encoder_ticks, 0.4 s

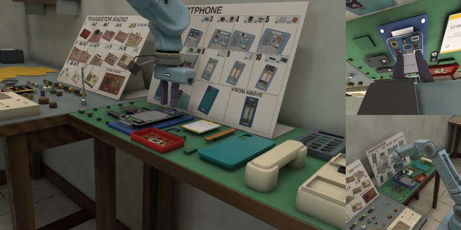R joints 14 38 9 87 -24 65 -21, 620 -85 51, 0 0 -100, 0 -100 0, 23. Torso joints 389. Camera 104 -597 222, 70 66 -28, 69 -72 4
2208,2482,2145,3040,1775,2788,1807,23,389

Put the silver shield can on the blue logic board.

2134,2396,2152,3203,1807,2694,1926,23,389
